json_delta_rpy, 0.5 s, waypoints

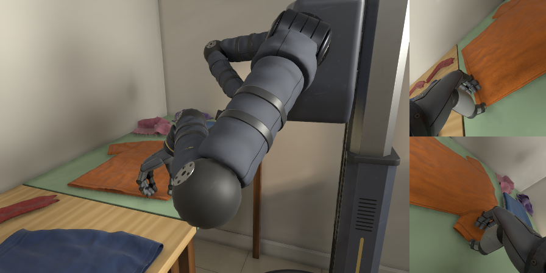R 333 -92 820, 0 0 -100, 93 -36 0, 33, tips 15 23 124, 21 71 126, 4 71 125, -12 72 122, -27 74 109. L 401 192 820, 0 0 -100, -100 -1 0, 34, tips 15 -23 124, 21 -71 125, 4 -71 125, -12 -72 122, -27 -74 109. Base. Camera 35 823 1201, 33 -89 -31, -94 -34 -4

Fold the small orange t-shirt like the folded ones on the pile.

{"right": {"position": {"x": -0.9, "y": -0.9, "z": -5.7}, "grip": 0.36, "thumb": {"thumb_x": 0.1, "thumb_y": -0.2, "thumb_z": 0.0}, "index": {"index_x": 0.0, "index_y": 0.1, "index_z": 0.0}, "middle": {"middle_x": 0.0, "middle_y": 0.2, "middle_z": 0.1}, "ring": {"ring_x": 0.0, "ring_y": 0.4, "ring_z": 0.0}, "little": {"little_x": 0.1, "little_y": 0.3, "little_z": 0.0}}, "left": {"position": {"x": 0.0, "y": -0.2, "z": -6.1}, "rotation": {"roll": 0.0, "pitch": -0.1, "yaw": 0.0}, "thumb": {"thumb_x": 0.3, "thumb_y": -0.3, "thumb_z": 0.3}, "index": {"index_x": 0.0, "index_y": -0.1, "index_z": 0.0}, "middle": {"middle_x": 0.0, "middle_y": 0.1, "middle_z": 0.0}, "ring": {"ring_x": 0.0, "ring_y": 0.1, "ring_z": 0.0}, "little": {"little_x": 0.0, "little_y": 0.2, "little_z": 0.0}}}
